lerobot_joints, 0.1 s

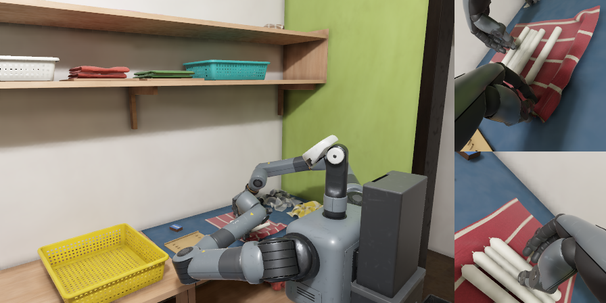R joints 106 73 -110 88 -86 45 -145, 647 -218 47, -3 -1 -100, 100 5 -3, 23, tips 15 24 124, 25 64 125, 6 63 125, -14 64 121. L joints 64 33 -61 118 45 -81 55, 498 -101 25, 0 1 -100, -81 59 1, 0, tips 19 -58 117, 25 -65 123, 6 -42 122, -13 -53 121. Torso joints 465. Base. Camera -389 834 663, 72 -67 -20, -69 -73 -2
{"right_j1.pos": 106.0, "right_j2.pos": 72.6, "right_j3.pos": -109.9, "right_j4.pos": 87.5, "right_j5.pos": -85.7, "right_j6.pos": 44.9, "right_j7.pos": -144.9, "right_grip.pos": 24, "right_thumb_x.pos": 14.9, "right_thumb_y.pos": 24.3, "right_thumb_z.pos": 123.7, "right_index_x.pos": 25.1, "right_index_y.pos": 64.1, "right_index_z.pos": 124.7, "right_middle_x.pos": 5.6, "right_middle_y.pos": 62.9, "right_middle_z.pos": 124.8, "right_ring_x.pos": -14.1, "right_ring_y.pos": 64.1, "right_ring_z.pos": 121.1, "left_j1.pos": 64.0, "left_j2.pos": 32.9, "left_j3.pos": -61.4, "left_j4.pos": 117.8, "left_j5.pos": 44.7, "left_j6.pos": -80.6, "left_j7.pos": 54.6, "left_grip.pos": 0, "left_thumb_x.pos": 18.9, "left_thumb_y.pos": -58.1, "left_thumb_z.pos": 116.8, "left_index_x.pos": 25.1, "left_index_y.pos": -64.5, "left_index_z.pos": 123.3, "left_middle_x.pos": 5.6, "left_middle_y.pos": -42.1, "left_middle_z.pos": 121.6, "left_ring_x.pos": -13.1, "left_ring_y.pos": -53.3, "left_ring_z.pos": 120.8, "t1.pos": 464.5, "forward.pos": 0.0, "left.pos": 0.0, "turn_left.pos": 0.0}

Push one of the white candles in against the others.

{"right_j1.pos": 107.2, "right_j2.pos": 73.9, "right_j3.pos": -109.7, "right_j4.pos": 89.2, "right_j5.pos": -86.2, "right_j6.pos": 46.2, "right_j7.pos": -143.8, "right_grip.pos": 29, "right_thumb_x.pos": 16.8, "right_thumb_y.pos": 24.4, "right_thumb_z.pos": 123.6, "right_index_x.pos": 25.0, "right_index_y.pos": 68.9, "right_index_z.pos": 124.7, "right_middle_x.pos": 5.6, "right_middle_y.pos": 68.6, "right_middle_z.pos": 124.8, "right_ring_x.pos": -14.1, "right_ring_y.pos": 68.9, "right_ring_z.pos": 121.1, "left_j1.pos": 64.0, "left_j2.pos": 33.0, "left_j3.pos": -61.4, "left_j4.pos": 117.9, "left_j5.pos": 44.6, "left_j6.pos": -80.6, "left_j7.pos": 54.6, "left_grip.pos": 0, "left_thumb_x.pos": 21.0, "left_thumb_y.pos": -70.2, "left_thumb_z.pos": 109.6, "left_index_x.pos": 24.2, "left_index_y.pos": -53.6, "left_index_z.pos": 119.8, "left_middle_x.pos": 5.6, "left_middle_y.pos": -38.1, "left_middle_z.pos": 118.8, "left_ring_x.pos": -13.0, "left_ring_y.pos": -53.4, "left_ring_z.pos": 120.8, "t1.pos": 464.5, "forward.pos": 0.0, "left.pos": 0.0, "turn_left.pos": 0.0}
